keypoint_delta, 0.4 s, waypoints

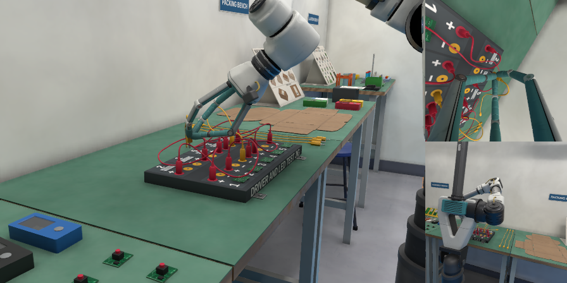R -42 200 851, -68 70 21, -61 -71 35, 2, tips 0 -4 197, 8 2 198, -10 2 198. Base. Camera 1102, 0 25 97, 100 -1 0

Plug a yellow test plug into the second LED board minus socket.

R500537493492491505498497501t500505499i487496495m513496496 B500500500
